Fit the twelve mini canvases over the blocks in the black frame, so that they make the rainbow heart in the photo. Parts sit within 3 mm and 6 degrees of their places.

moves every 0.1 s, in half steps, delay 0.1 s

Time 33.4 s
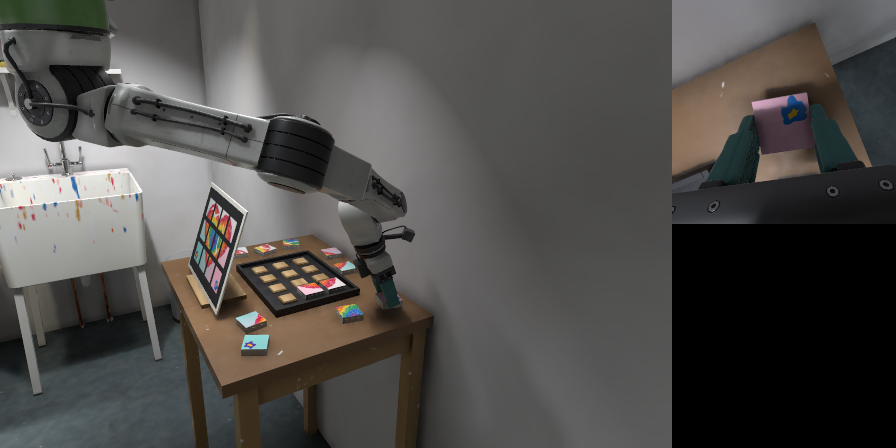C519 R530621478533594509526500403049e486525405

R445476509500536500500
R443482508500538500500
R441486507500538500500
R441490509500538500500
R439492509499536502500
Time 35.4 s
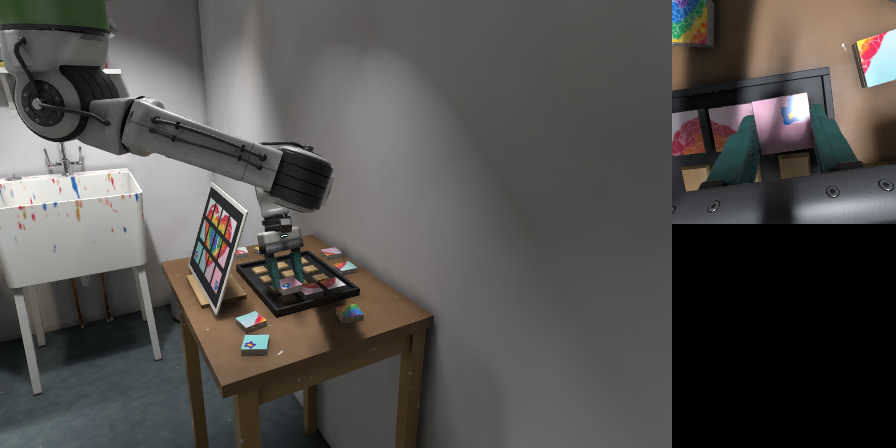C519 R471620486517594471414500449049e484542427

hold
R501514498
R502526499501500498500
R502528501
R500522500
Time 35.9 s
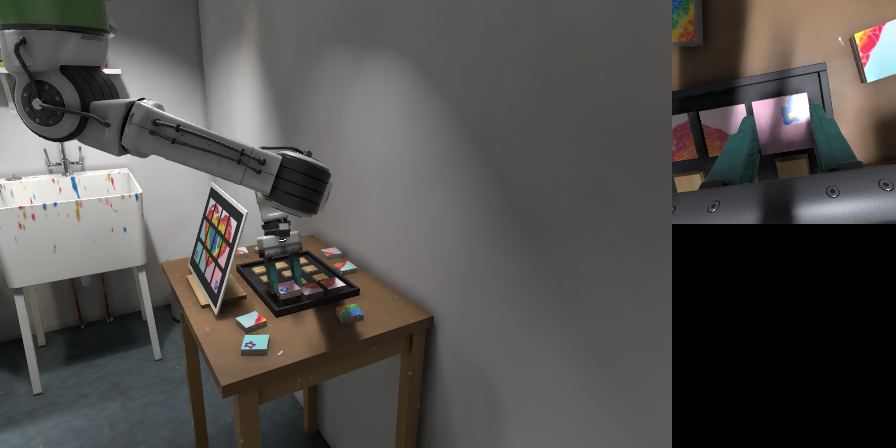C519 R472623486518594471414501450049e483544427

R500518500
R500514500
hold
hold
hold
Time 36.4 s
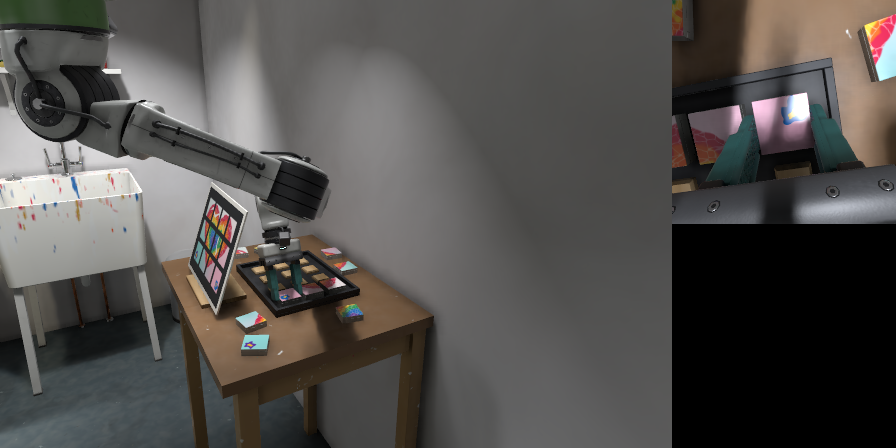C519 R472627486518594471414501449049e483545428

hold
R500502500500500500510
R500502500500500500504
R500486500
R498460499
R509452497500492500500
R526470491500478500500
R535488488501468502510
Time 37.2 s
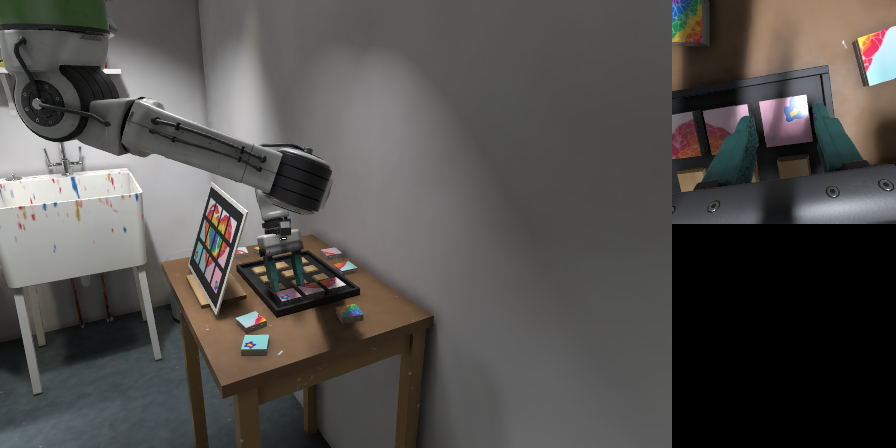C519 R474620485520594472418501443053e485540426

R539492487501464502500
R539492487501462502500
R539492489501462502500
R537492488502462501500
R537492488502464501500
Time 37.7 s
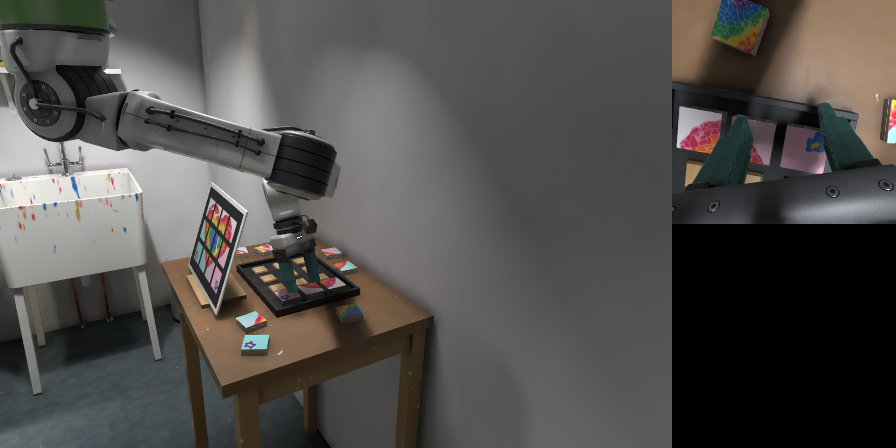C519 R484618482526595481441500419064e486532418

R538492486502464501500
R536492486501464502500
R534494485499464502500
R534498485500464500500
R534504483502462501500
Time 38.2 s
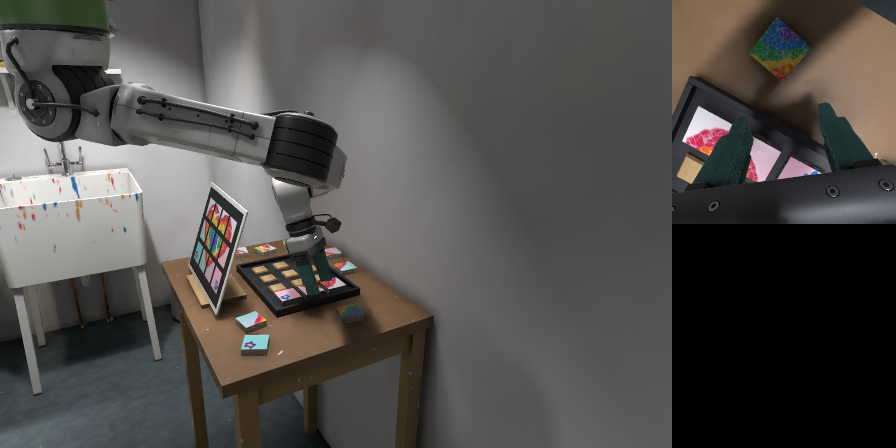C519 R493616479530595491471500404064e487525409

R532508483501462502500
R532510484499464502500
R531512486499464502500
R532512484501464502500
R532512484501464502500
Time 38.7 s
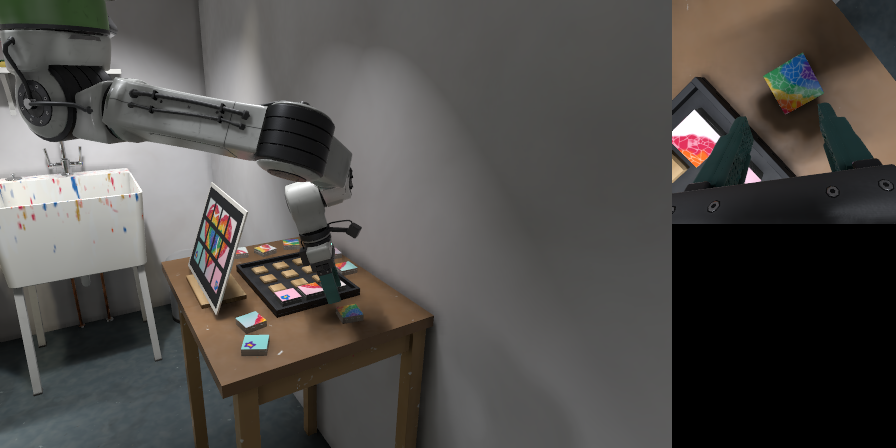C519 R502619474529596501505500400064e485522401

R531512486499462502500
R531512486499462502500
R524508490499472502500
R510504495499486502500
hold
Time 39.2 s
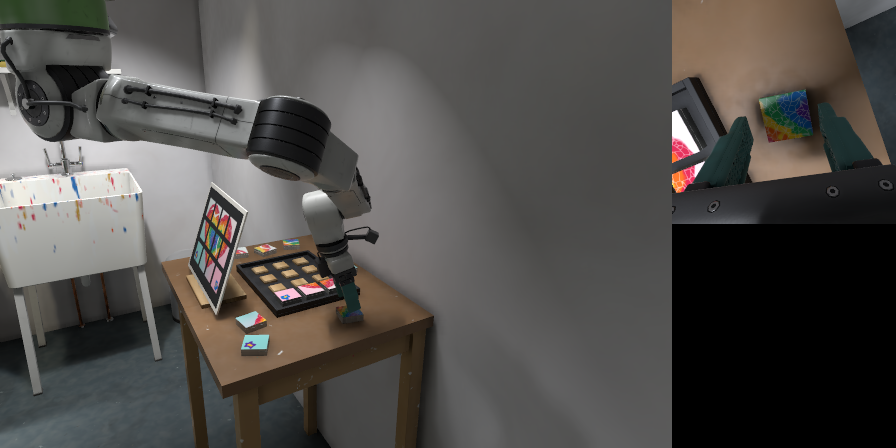C519 R508622472526596508531500405064e484520398

hold
hold
R498516499
R499532498502500501500
R498536499
R501528498
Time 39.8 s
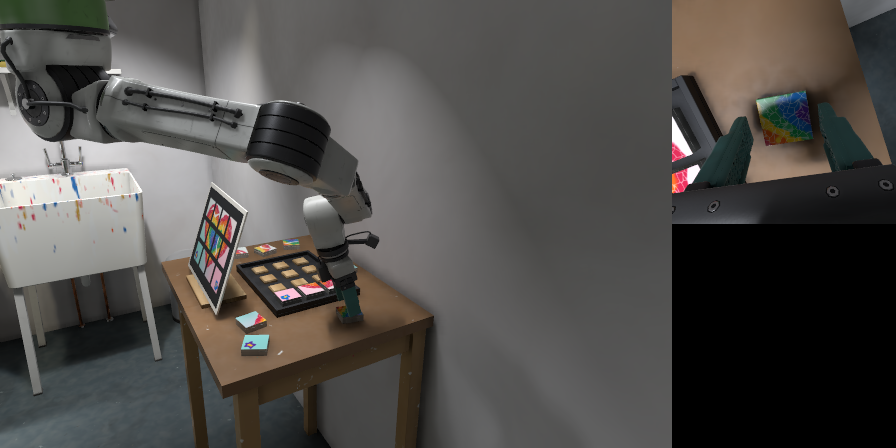C519 R508626471525596509531501405064e484524398

R500516500
hold
hold
R500498500500500500477
hold
hold
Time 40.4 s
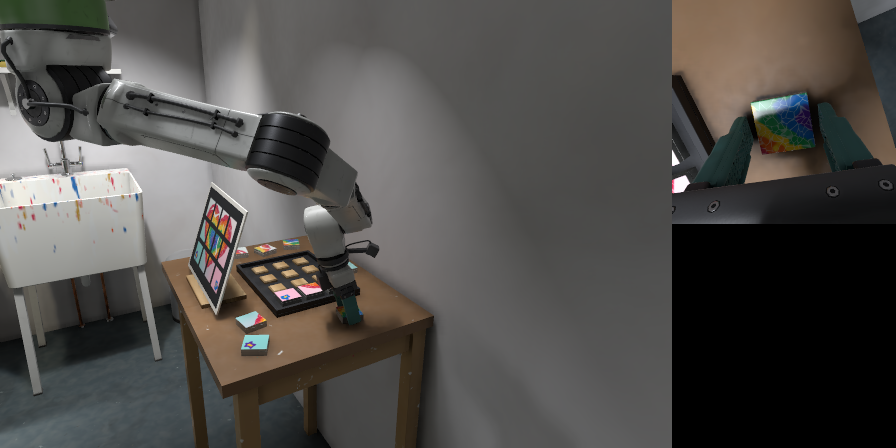C519 R508629471525596509531501405060e484525398

hold
hold
hold
R500496500500500500490
R500472500500500500490
R494448505500498500500
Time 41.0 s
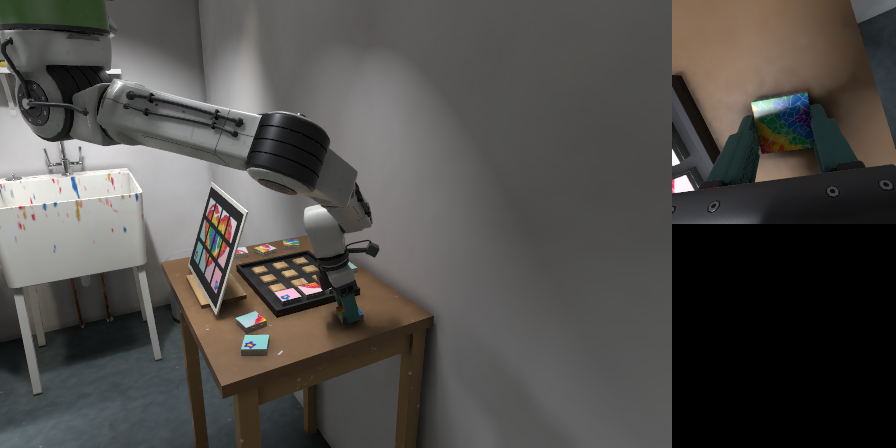C519 R508628471525596509531501405049e484524398

R473442534498494499500
R449450564498492499500
R433464584498490499500
R430476587500490500500
R429486589500490500500e515502582
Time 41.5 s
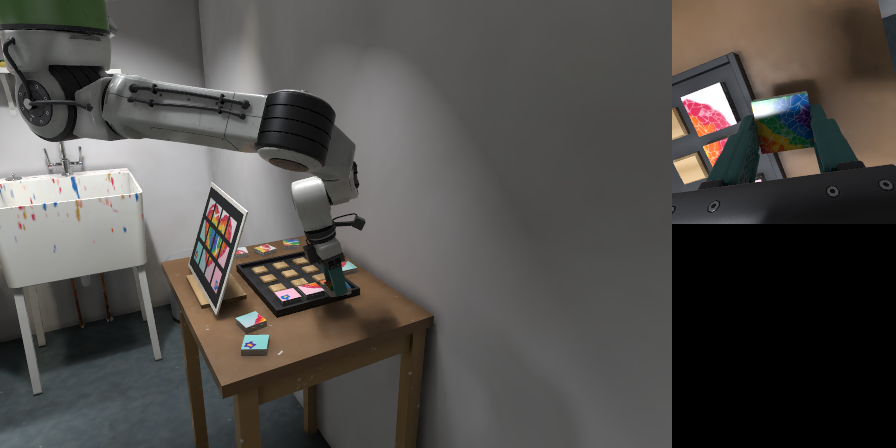C519 R498616485525596510537500407049e487519409

R429490591500490500500e511506587
R429494589500488500500e506512592
R430502588500488500500e502514590
R434508582502490501500
R440514576500492500500
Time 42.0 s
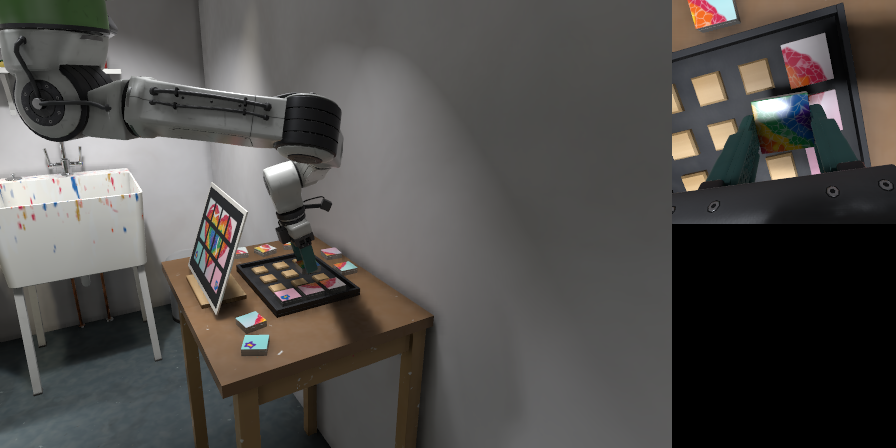C519 R479615508524596512546500411049e488522433

R450522562500492500500
R460528549500494500500
R479518527502496501500
hold
hold
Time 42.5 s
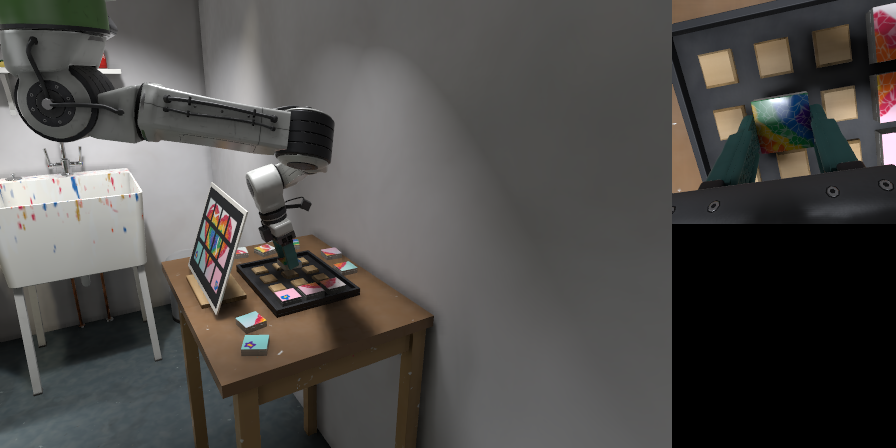C519 R469620521523596514551500414049e486527445

hold
hold
R502514499498500499500
R502528501
R500532500
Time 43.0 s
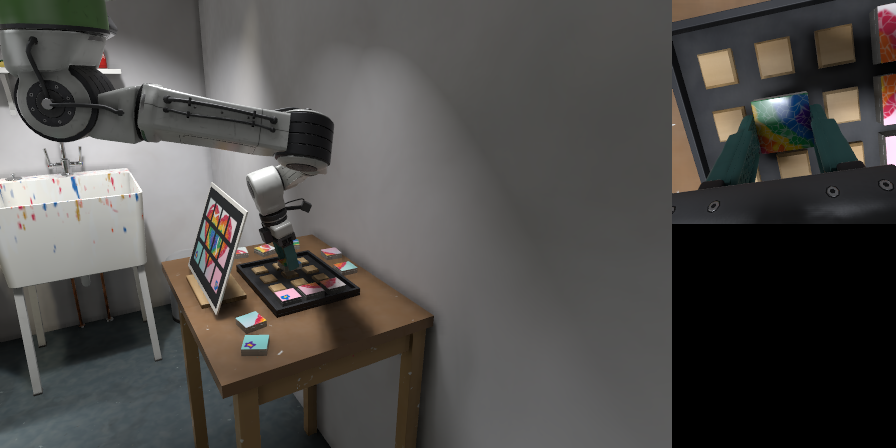C519 R469623521523596513551499414049e486529445

R500524500
R500518500
R500512500
R500506500
hold
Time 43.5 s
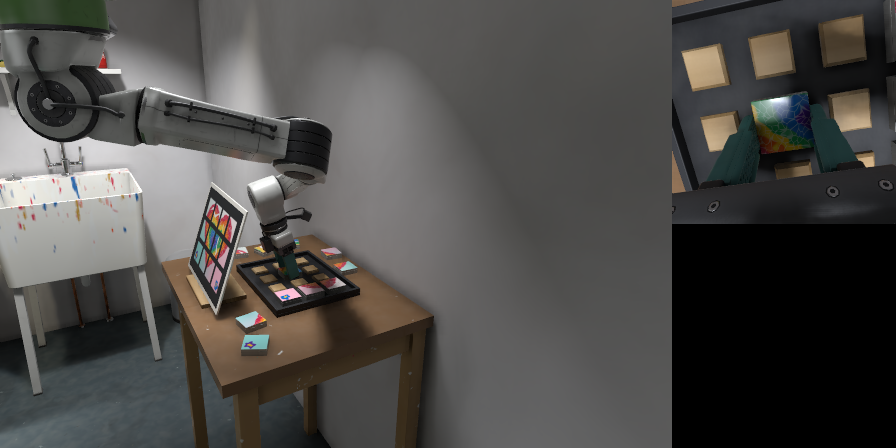C519 R469627521523596513551500414049e485532446

hold
R500502500500502500510
R500502500500502500503
R500488500
R500462500
R490444520500496500500
R469446553500490500500
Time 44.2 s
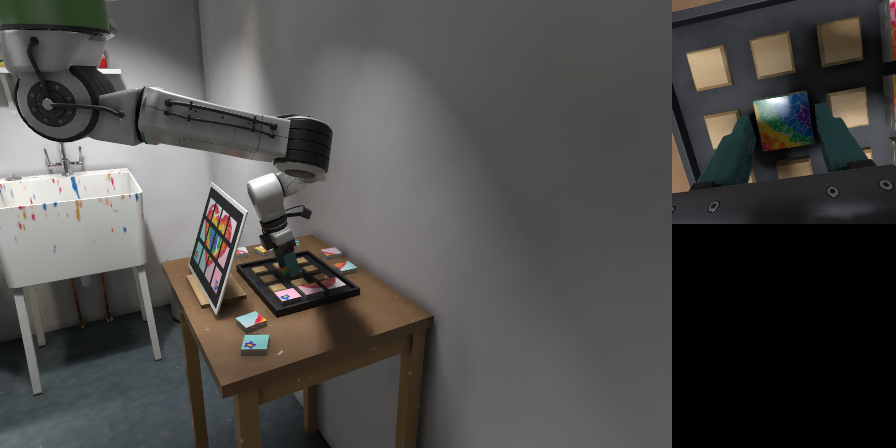C519 R469622521523596513551500414054e486528446

R452460584500486500512
R448474597500484500500
R447486599500484500500
R446496597502484501500
R447506593502484501500
